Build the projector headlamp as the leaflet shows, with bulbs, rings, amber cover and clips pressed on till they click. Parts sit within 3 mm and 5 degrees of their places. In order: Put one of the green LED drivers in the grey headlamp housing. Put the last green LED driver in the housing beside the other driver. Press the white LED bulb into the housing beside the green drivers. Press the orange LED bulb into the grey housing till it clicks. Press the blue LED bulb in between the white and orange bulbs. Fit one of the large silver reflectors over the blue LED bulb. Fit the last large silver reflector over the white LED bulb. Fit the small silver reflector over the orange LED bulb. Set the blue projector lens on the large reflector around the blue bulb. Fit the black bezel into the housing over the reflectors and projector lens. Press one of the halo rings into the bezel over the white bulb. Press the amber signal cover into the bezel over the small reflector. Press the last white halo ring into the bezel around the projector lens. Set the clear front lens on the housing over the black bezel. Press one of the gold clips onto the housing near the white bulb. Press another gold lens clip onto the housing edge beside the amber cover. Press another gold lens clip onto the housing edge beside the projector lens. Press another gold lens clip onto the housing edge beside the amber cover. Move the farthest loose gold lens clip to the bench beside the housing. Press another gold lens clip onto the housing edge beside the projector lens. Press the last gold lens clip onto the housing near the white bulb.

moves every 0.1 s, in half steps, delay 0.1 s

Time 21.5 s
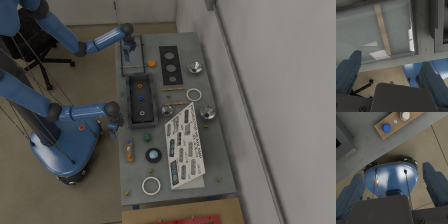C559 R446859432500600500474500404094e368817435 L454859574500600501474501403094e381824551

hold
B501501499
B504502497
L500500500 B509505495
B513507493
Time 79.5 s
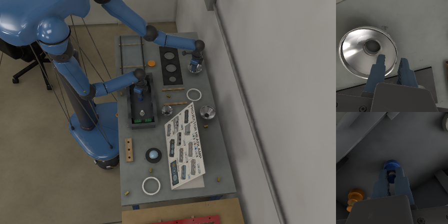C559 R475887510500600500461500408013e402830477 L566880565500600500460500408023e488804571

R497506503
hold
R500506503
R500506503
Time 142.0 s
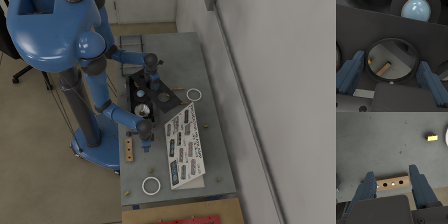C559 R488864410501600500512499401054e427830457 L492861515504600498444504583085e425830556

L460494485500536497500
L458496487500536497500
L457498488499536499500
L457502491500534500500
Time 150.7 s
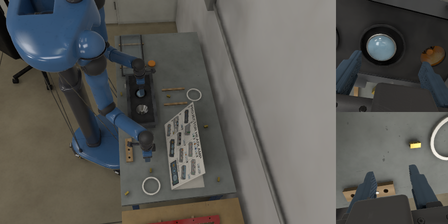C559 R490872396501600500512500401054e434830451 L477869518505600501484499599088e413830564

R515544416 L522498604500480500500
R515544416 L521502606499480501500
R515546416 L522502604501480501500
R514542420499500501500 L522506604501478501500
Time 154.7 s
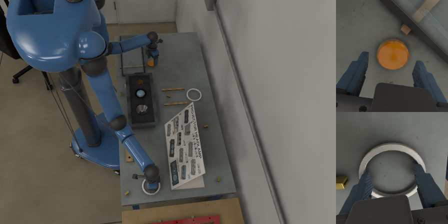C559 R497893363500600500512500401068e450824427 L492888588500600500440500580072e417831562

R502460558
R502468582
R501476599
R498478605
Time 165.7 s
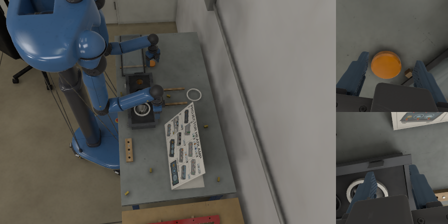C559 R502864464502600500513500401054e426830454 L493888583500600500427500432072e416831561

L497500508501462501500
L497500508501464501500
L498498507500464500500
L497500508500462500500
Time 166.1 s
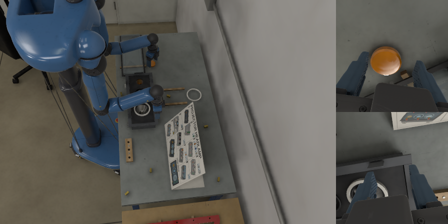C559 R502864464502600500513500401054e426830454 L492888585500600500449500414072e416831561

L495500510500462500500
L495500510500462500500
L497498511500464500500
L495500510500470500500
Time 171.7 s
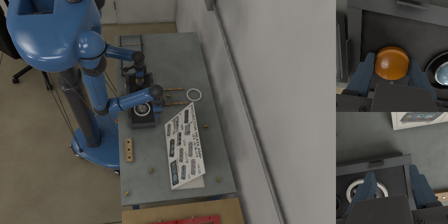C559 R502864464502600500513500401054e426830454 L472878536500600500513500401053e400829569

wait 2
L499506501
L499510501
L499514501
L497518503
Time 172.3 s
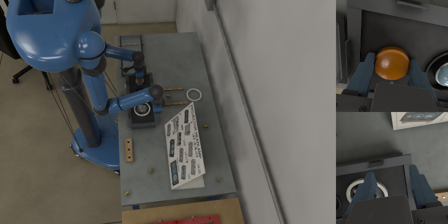C559 R502864464502600500513500401054e426830454 L472879536501600500513500401054e400829569

L497522503
L496526504
L496530504
L496536504
L501500501500500500500
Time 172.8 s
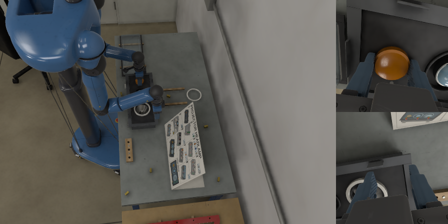C559 R502864464502600500513500401054e426830454 L472879536501600500513500401054e400829569

hold
hold
hold
hold
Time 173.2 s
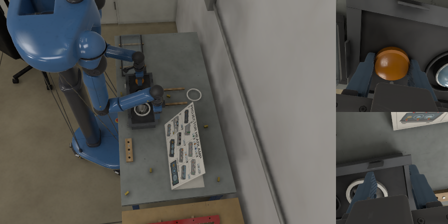C559 R502864464502600500513500401054e426831454 L472879536501600500512500401054e399829569

hold
L500498500501500501510
hold
L499500501
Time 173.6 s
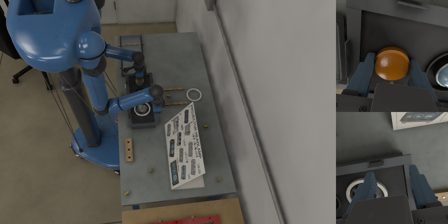C559 R502864464502600500513500401054e426830454 L472879536500600500513500401055e400829569

hold
L499500499
L500484500
L500460503500498500464
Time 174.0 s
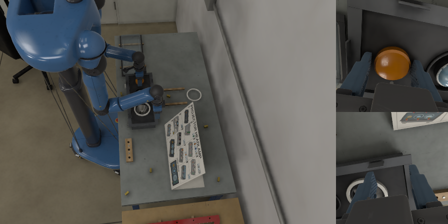C559 R502864464502600500513500401054e426830454 L472879536500600500513500401063e400829569

L499454511500492500500
L500464521500486500500
L500478535500478500500
L501492548500470500500
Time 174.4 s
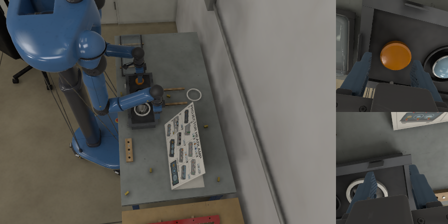C559 R502864464502600500513500401054e426830454 L472870538500600500518500402063e400829568

L503500557500464500500
L504502558501464501500
L506502557501464501500
L509502557500464500500
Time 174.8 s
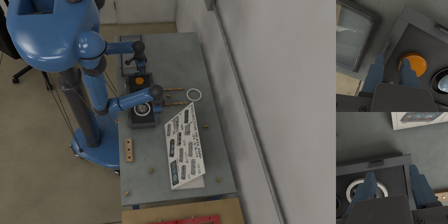C559 R502864464502600500513500401054e426830454 L473870550500600500542500409027e396828565

L510502556501462499500
L512500554503462500500
L513500556501464501500
L514502554500464500500
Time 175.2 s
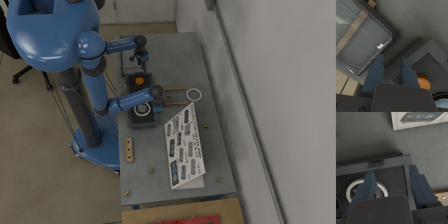C559 R502864464502600500513500401054e426830454 L475870562500600500566500425027e397828561

L519502553501464499500
L519502553501464499500
L519502553500464500500
L523500552501464501500
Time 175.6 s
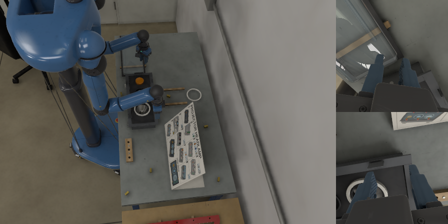C559 R502864464502600500513500401054e426830454 L479870576500600499586500449027e404830558

L525502551501462501500
L525502551500462500500
L527500551500464500500
L529500549501464499500
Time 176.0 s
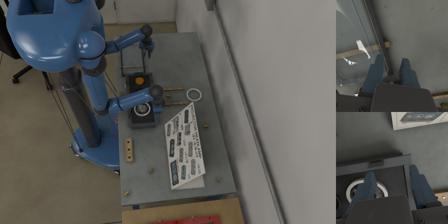C559 R502864464502600500513500401054e426830454 L483871586500600499596500472027e411830559

L530502548503464500500
L530502548501464501500
L531500542500468500500
L525500534500474500500
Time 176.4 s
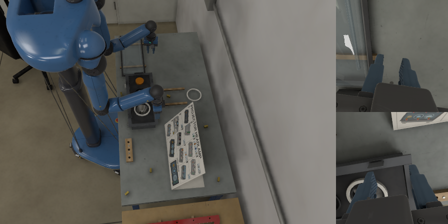C559 R502864464502600500513500401054e426830454 L490871597500600500600500500027e420830563

L516500521500484500500
hold
hold
hold
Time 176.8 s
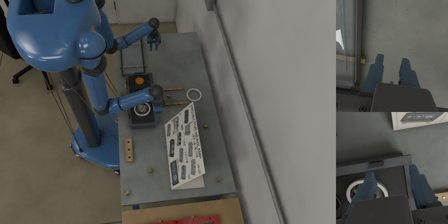C559 R502864464502600500513500401054e426830454 L494871602500600499599500513027e425830566

hold
B500500501
B499500508
B497501519
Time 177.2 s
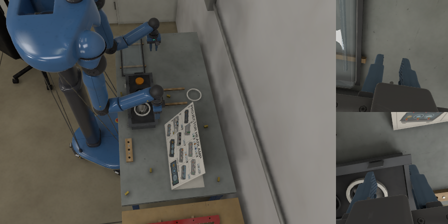C559 R502864464502600500513500401054e426830454 L494871602500600500599500513027e424830566

B494502532
B492503544
B491503554
B490503562
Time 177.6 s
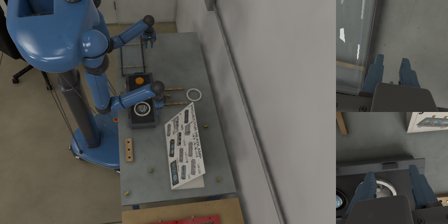C559 R503864473502600501522500402054e428830457 L483871609500600500598500522027e417830568

B488503568
B487503573
B487503575
B488503575
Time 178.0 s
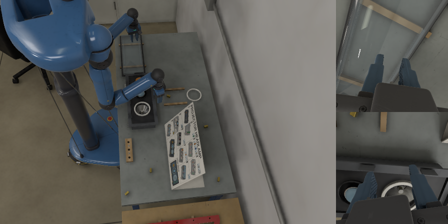C559 R502864498501600501544500410054e433830465 L450871626500600499590500544027e393830570

B488504572
B489504566
B490503559
B491502551
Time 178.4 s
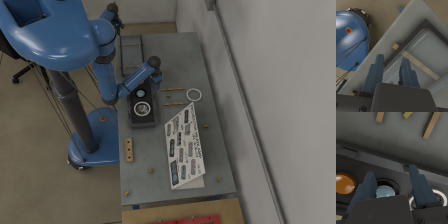C559 R496864518501600501560500420054e435830471 L421871633500600499580500560027e379830568

B493502540
B495501528
B498501516
hold
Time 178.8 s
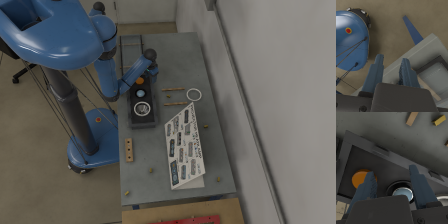C559 R491864530501600501570500428054e436830476 L401871635500600499572500570027e368830565

L501500501
hold
hold
R499500499
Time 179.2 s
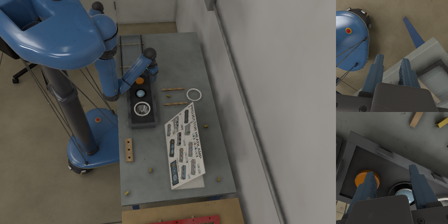C559 R491864531501600501570500429054e436830476 L400871635500600499571500570027e367830564

hold
hold
hold
hold
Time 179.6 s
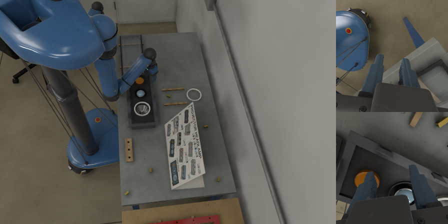C559 R491864531501600501570500429054e436830476 L400871635500600499571500570027e367830564

R524508497
R551516494
R574524492
R588530490
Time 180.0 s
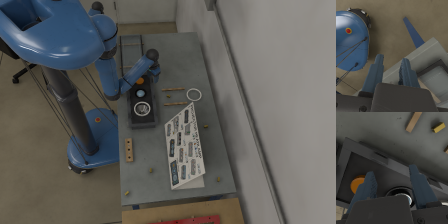C559 R496866530501600501571500429054e438831479 L400871635500600499571500570027e367830564

R598532489
R598532489
R597532488497500500500
R597532488
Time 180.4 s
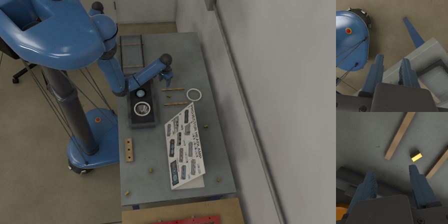C559 R519874528500600501570501429054e453829487 L400871635500600499571500570027e367830564

R598532489
R597532490
R597530490
R598530489500500500500
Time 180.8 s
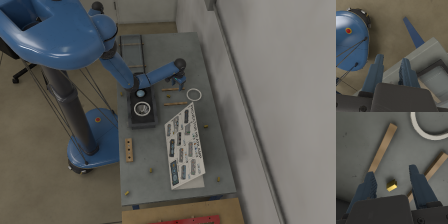C559 R538880526500600500570500429054e465826492 L400871635500600499571500570027e367830564

R598532489
R594530490
R578524494
R558518496
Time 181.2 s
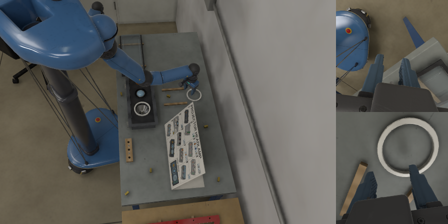C559 R559888523499600500570501429054e485817496 L400871635500600499571500570027e367830564

R530510497499500499500
hold
R500498500
hold
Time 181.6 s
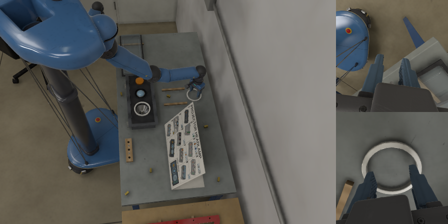C559 R567890522500600500570500429054e494810498 L400871635500600499571500570027e367830564

R500500500
R499508499
R496514498
R496516498
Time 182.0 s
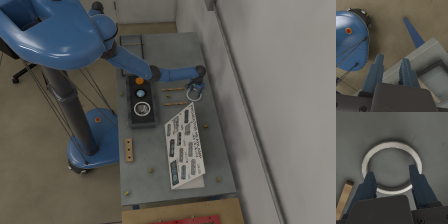C559 R567891522500600500570500429054e494810498 L400871635500600499571500570027e367830564

R497516500
R500512500
R500506500500500500526
hold
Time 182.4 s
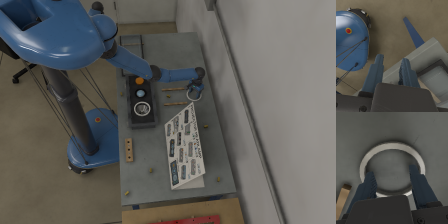C559 R566894522500600500570500429054e494810498 L400871635500600499571500570027e367830564

hold
R500500500
hold
hold
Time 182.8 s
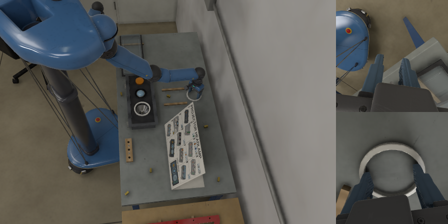C559 R566894522500600500570500429067e495809498 L400871635500600499571500570027e367830564

R497504500500500500500
hold
hold
hold
